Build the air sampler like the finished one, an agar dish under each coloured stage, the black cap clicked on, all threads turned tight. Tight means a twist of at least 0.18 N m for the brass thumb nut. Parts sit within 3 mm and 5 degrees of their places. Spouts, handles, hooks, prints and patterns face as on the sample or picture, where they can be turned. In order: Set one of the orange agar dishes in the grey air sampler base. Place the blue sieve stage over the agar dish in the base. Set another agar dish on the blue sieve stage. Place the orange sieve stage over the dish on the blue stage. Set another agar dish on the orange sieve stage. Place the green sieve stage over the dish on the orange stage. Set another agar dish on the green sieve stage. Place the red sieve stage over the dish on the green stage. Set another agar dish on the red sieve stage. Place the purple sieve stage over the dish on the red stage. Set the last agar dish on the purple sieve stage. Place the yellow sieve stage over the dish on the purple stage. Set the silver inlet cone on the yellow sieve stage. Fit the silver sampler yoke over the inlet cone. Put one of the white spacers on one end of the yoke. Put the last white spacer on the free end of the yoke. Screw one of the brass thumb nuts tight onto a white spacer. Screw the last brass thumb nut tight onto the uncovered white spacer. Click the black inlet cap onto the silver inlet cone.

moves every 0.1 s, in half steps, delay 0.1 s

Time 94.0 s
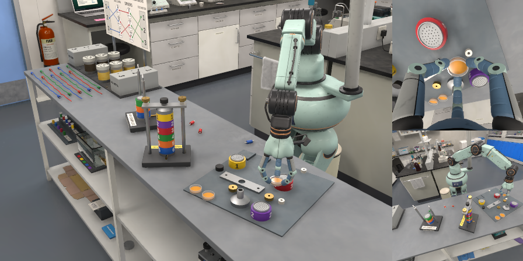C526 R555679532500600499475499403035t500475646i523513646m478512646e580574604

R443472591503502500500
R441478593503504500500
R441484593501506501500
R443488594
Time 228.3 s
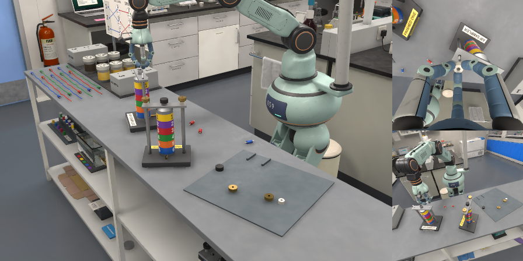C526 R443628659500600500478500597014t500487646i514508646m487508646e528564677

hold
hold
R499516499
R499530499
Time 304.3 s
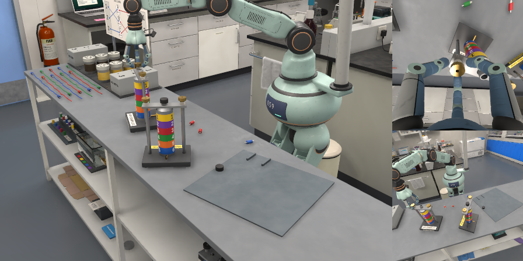C526 R434637691500600500536500407038t500473647i523513647m477514647e521574692

R500500500501390501500t500502500i499499500m501499500
R500500500501388499500t500506500i496497500m504498500
R500500500501390499500
R499500499500418500500t500506500i496498500m504498500
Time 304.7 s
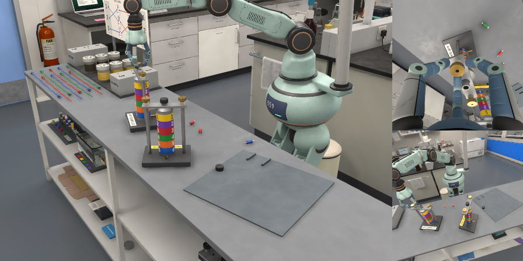C526 R434637691500600500593500464031t500477647i521511647m479512647e521574692

R500500500500464500500t500506500i495498500m504497500
R500500500500492500500t500501500i495498500m504497500
Ri495497500m504497500
Rt500506497i495497497m505497497
R500502500500530500500t500513495i488493494m512494494
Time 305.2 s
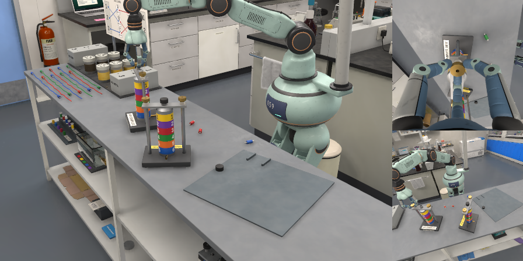C526 R434636691500600500598500479025t500479647i517510648m482510647e521574692

R500502500500574500500t500518492i482490489m518490489
R501500499500602500500t500517492i481490489m518489489
R501500499499610501500
R501500499499610501500
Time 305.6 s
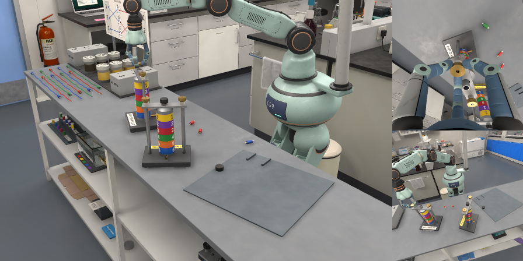C526 R434637691500600500571500430022t500481647i517509646m484510646e521573692

R501498499500610500500m517488490
R499498499499612499500i481491490
R499500499497610500500
R500500500499610501500
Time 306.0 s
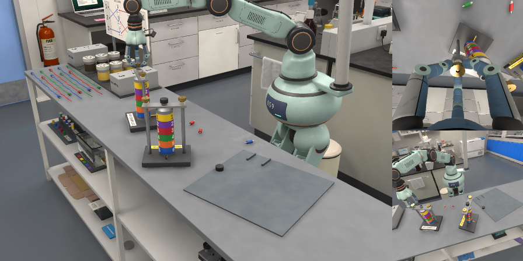C526 R434637691500600500496500400022t500481647i517509646m484510646e521574692

R499498499500612500500
R499498499500612500500
R499500499499610501500
R500500500499610501500
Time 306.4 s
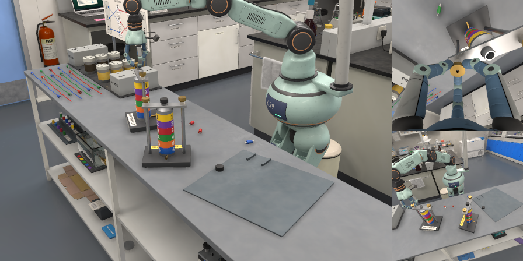C526 R434637691500600500423500436022t500481647i517509646m484510646e521574692

R500500500499610501500i481492490m517487490
R499500501500612500500
R499498501500610500500
R499500501499610501500
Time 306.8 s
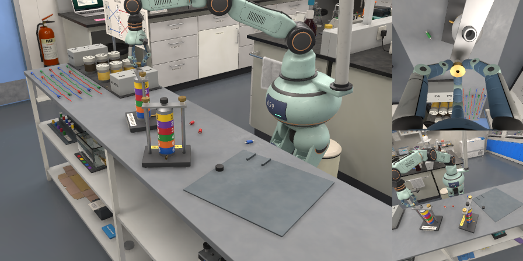C526 R434637691500600500401500514022t500482646i517509646m483510646e521574691

R500500500499612501500
R500498500499612501500
R499500501500610500500
R501500501500610500500
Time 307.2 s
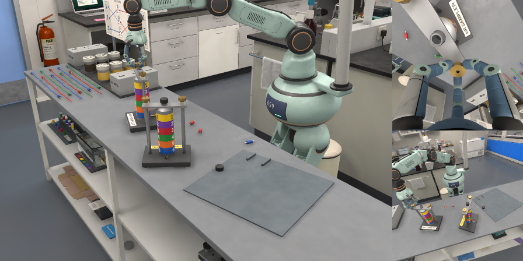C526 R434637691500600500445500583022t500482646i516509646m483510646e521574691

R501500501499610501500
R501500501499610501500
R501498501500612500500
R501500501500610500500
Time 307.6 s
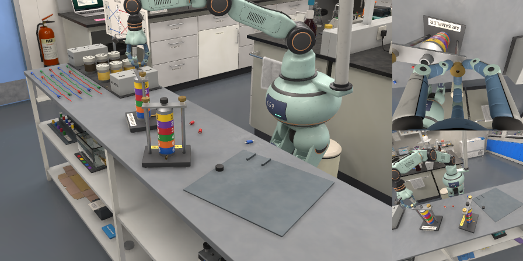C526 R434637691500600500525500597022t500482646i517509646m483510646e521574692

R501500501499610501500t500515493i482492490m516488490
R503500500499610501500t500507497i491496496m508494496
R503500500499610499500t500499500i501500500m500500501
R501500499499584499500t500498500i502501500m498501500
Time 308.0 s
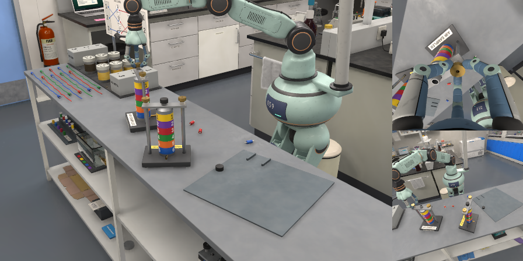C526 R434637691500600500588500547023t500481647i517509646m483510646e521574692

R500500500500536500500t500496500i503503500m496502500
R500500500t500494500i505504500m494503500
Ri505504500m495503500
Ri503502500m497501500
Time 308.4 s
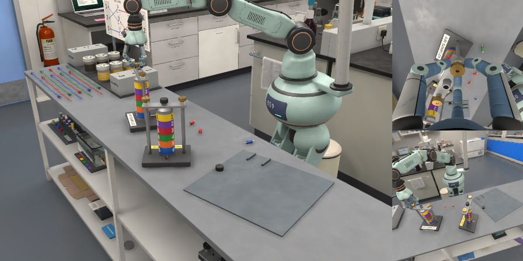C526 R434637691500600500598500522034t500475647i522512647m479513647e521574692

R500500500500486500500
R500500500500446500500
R500500500500408500500
R500500500501392499500
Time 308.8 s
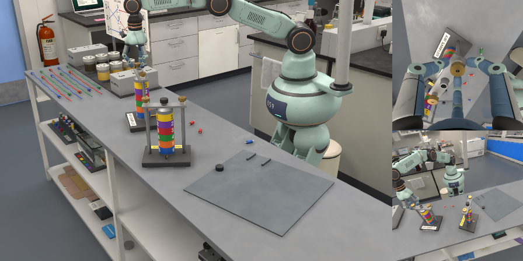C526 R434637691500600500592500539038t500473647i524513647m477513647e521574692

R500500500503388500500
R500500500500388500500
R500500500500390500500
R500500500500388500500
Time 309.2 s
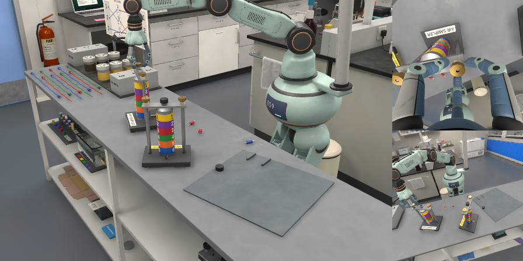C526 R434637691500600500524500597038t500473647i524513647m477513647e521574692

R500500500500388500500
R500500500500390500500
R500500500500392500500
R500500500501392499500
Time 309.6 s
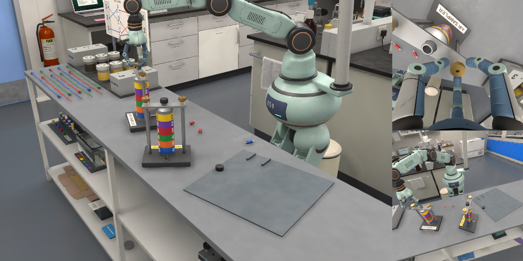C526 R434637691500600500443500582038t500473647i524513647m477513647e521574692

R500500500503390500500
R500500500500390500500
R500500500500388500500
R500500500500388500500
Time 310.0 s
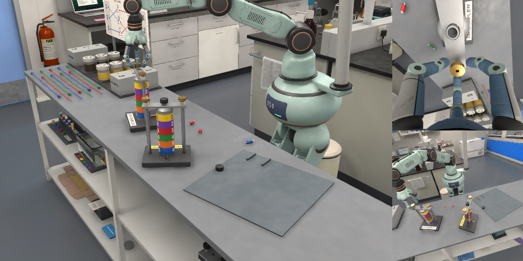C526 R434637691500600500401500514038t500473647i524513647m477513647e521574692

R500500500501390499500
R500500500501390499500
R500500500500388500500
R500500500500388500500
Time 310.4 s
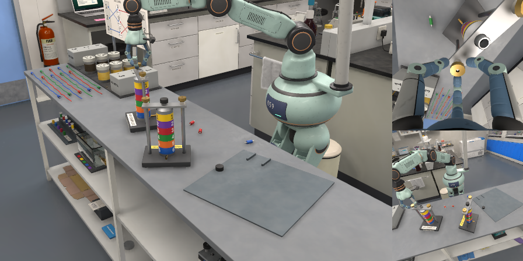C526 R434637691500600500424500435038t500473647i524513647m477513647e521574692

R500500500501390501500
R500502500501390501500
R500500500501390499500
R500500500501388499500
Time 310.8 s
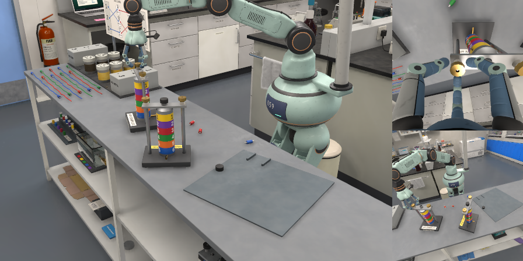C526 R434637691500600500497500400038t500473647i524513647m477513647e521574692

R500500500500390500500
R501498499500390500500
R500500500501390501500t500506500i496498500m505498500
R500500500501390501500
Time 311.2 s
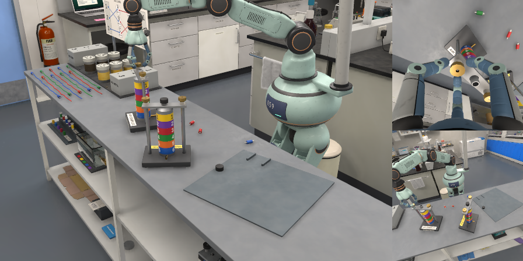C526 R434637691500600500565500424038t500473647i524513647m477513647e521574692

R500500500500404500500t500506500i496498500m505498500
R500500500500446500500t500506500i496498500m505497500
R500500500500482500500t500501499i496498500m504497500
Ri496498500m500499500
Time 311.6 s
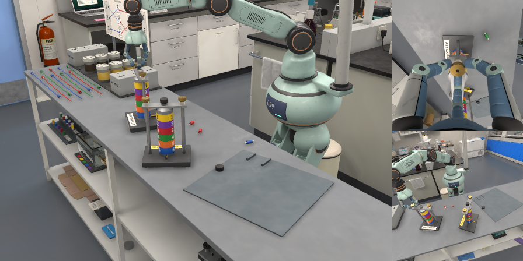C526 R434637691500600500598500479026t500480648i519511647m482511647e521573692

Rt500504498i498499499m503498498
R500500500500514500500t500511496i492495495m510495495
R500500500500556500500t500515495i487492493m516492493
R500500500500594500500
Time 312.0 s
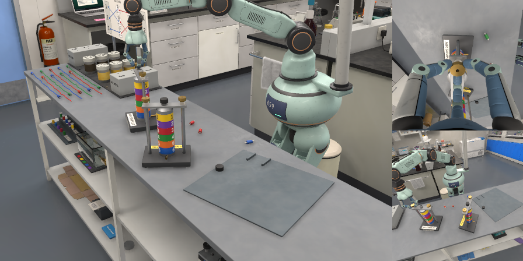C526 R434637691500600500597500476024t500480647i518510646m483510647e521573692

R501500501500610500500t500514494i485492492m515491492
R503500500499610499500t500515493i483491491m516490490
R503500500499610499500t500516492i481490489m518488489
R503500500500612500500t500517492m519489489
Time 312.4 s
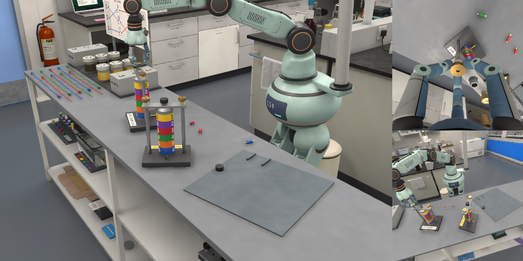C526 R434637691500600500544500410022t500481647i517510646m484509646e521574692

R501500499500610500500
R501498499499612501500i482489490
R501498499499610501500
R501500499497610500500
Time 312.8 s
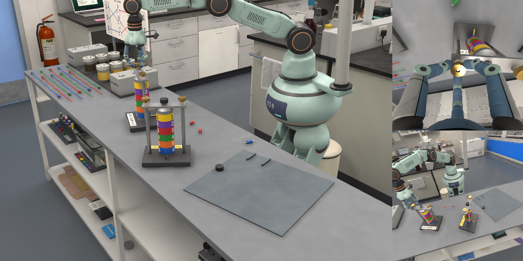C526 R434637691500600500463500407022t500482647i517510646m484509646e521573692

R501500499499610499500
R500500497499610499500
R500500497499610501500
R500500497499612501500
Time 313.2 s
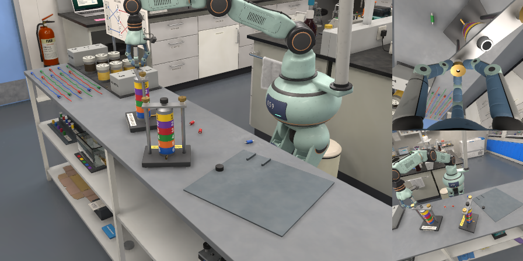C526 R434637691501600500406501465022t500482647i517510646m484509646e521574692

R500500497500612500500
R499498499500610500500
R499500499499610501500
R499500499499612501500
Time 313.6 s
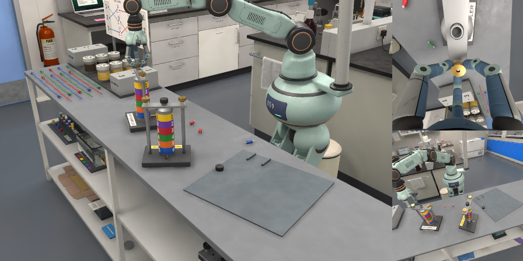C526 R434637691501600500411500546022t500482647i517510646m484509646e521574692

R499500499499610501500
R499500499499610501500
R497498500499612501500
R497498500500610500500
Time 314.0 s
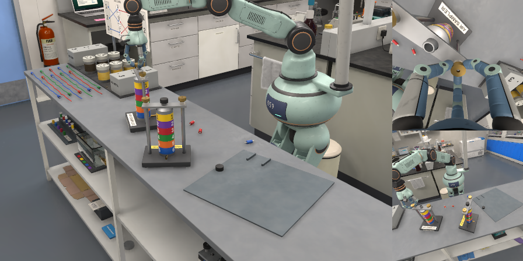C526 R434637691500600500475500597022t500482647i517510646m484509646e521574692

R499500501500610500500
R499500501500612500500
R499500501500610500500
R499500501500610500500t500510496i487492494m513493494
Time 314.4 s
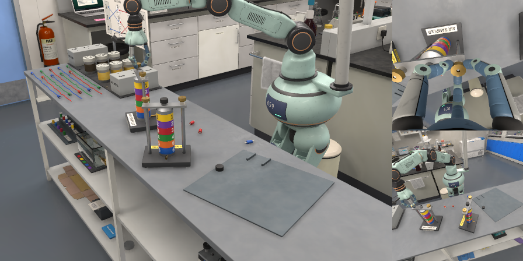C526 R434637691501600500555500583022t500482647i517510646m484509646e521574692

R501500501500610500500t500502499i497498499m503498499
R501500501500598500500t500498500i501501500m499501500
R501500501500554500500t500497500i503502500m497502500
Rt500494500i505504500m494503500
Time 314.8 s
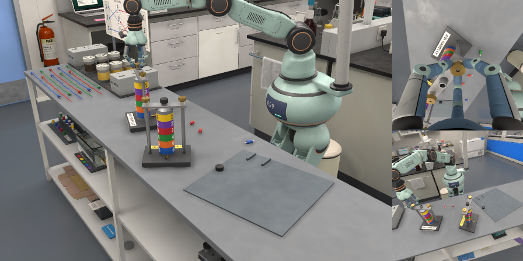C526 R434637691500600500596500529025t500480647i518510647m483510647e521574692

R500500500500502500500t500493500i506504500m494503500
Rt500495499i503502500m496502500
Rt500498499
R500500500500486500500
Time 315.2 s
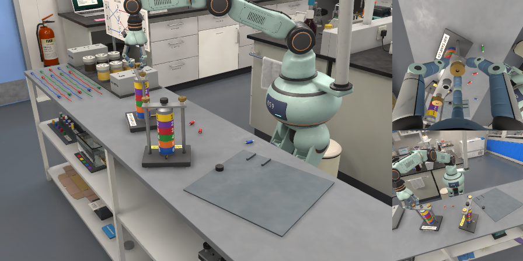C526 R434637691500600500598500521038t500473647i524514647m477513647e521574692

R500500500501444501500t500501500
R500500500501406501500
R500500500501392499500
R500500500501390499500
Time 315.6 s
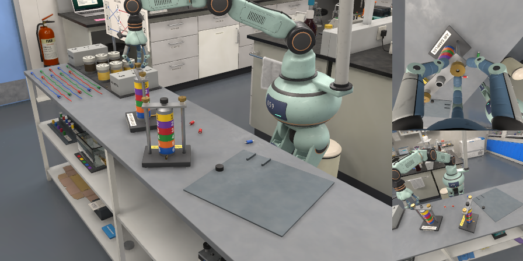C526 R434637691500600500576500565038t500473646i524514647m477513647e521574692

R500500500500390500500
R500500500500390500500
R500500500500390500500
R500500500500390500500
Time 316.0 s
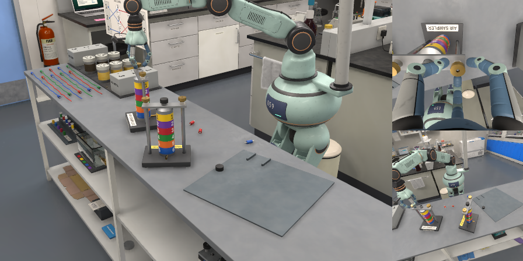C526 R434637691500600500503500600038t500473646i524514647m477513647e521574692

R500500500500390500500
R500500500501388499500
R500500500501390499500
R500500500500390500500
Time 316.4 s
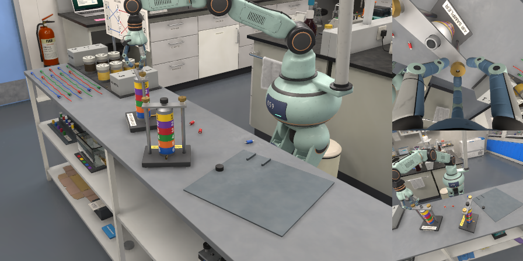C526 R434637691500600500427500569038t500473646i524514647m477513647e521574692

R500500500500390500500
R500500500500390500500
R500500500500390500500
R499500501501388501500
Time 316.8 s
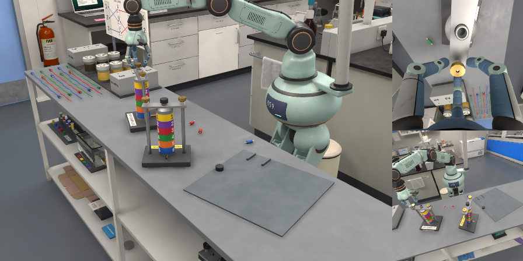C526 R434637691500600500400500492038t500473646i524514647m477513647e521574692

R500500500501390501500
R500500500501390499500
R500500500501390499500
R500500500500390500500
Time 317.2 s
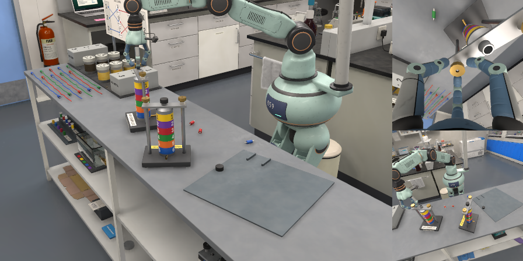C526 R434637691500600500439500421038t500473646i524514647m477513647e521574692

R500500500500390500500
R500500500501388501500
R500500500501388501500
R500500500501390499500
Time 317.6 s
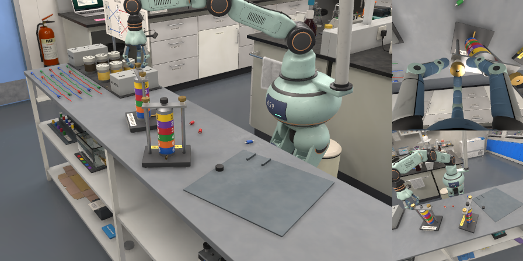C526 R434637691500600500518500402038t500473646i524514647m477513647e521573692

R500500500501390499500
R500500500501390501500t500504500i496497500m505497500
R500500500501390501500
R500500500500402500500t500505500i496498500m505497500
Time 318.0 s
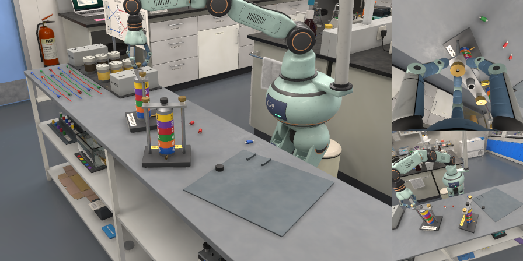C526 R434637691500600500585500447034t500475646i522513647m479512647e521573692

R500500500500444500500t500505500i495498500m505497500
R500500500500482500500t500504500i496498500m505497500
Rt500505500i496497500m501500499
Rt500504498i495497497m507497496
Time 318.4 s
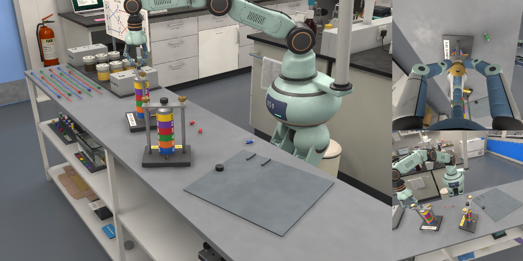C526 R434637691500600500598500480026t500480647i519511647m482510648e521574692

R500500500500516500500t500509495i487493493m514493492
R500500500500556500500t500512494i484491491m518490491
R500500500500592500500t500510495i487492493m514491493
R500498500500608500500t500511495i486492492m514490492
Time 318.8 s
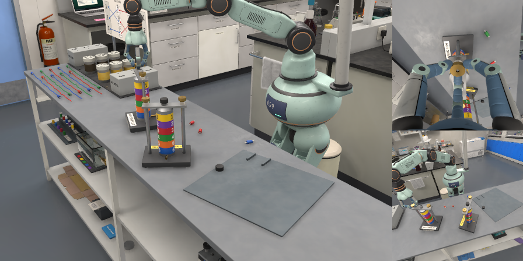C526 R434637691500600500588500453023t500481646i517510646m484510646e521574692

R500498500500610500500t500512494i484491491m516489491
R500500500499612501500t500514494i482490490m518488490
R500498500499610501500
R501498501499612499500t500514493m517488490
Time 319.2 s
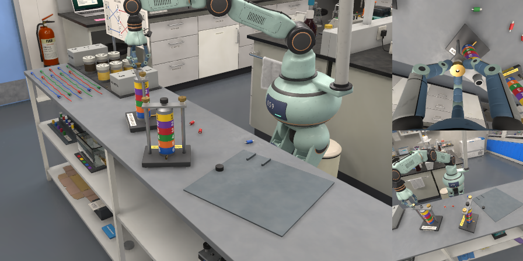C526 R434637691500600500525500403022t500481646i517510646m484510646e521573691

R500500500499612499500
R500500500500612500500
R500498500500612500500
R500498500499612501500
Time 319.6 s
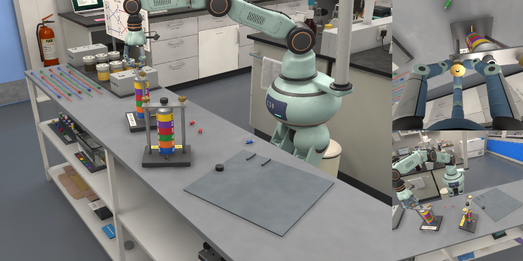C526 R434637691500600500445500416022t500481646i517510646m484510646e520575692

R500498500499612501500
R501498499499610501500
R501500499500610500500
R501498499499612499500i482491490m517487489
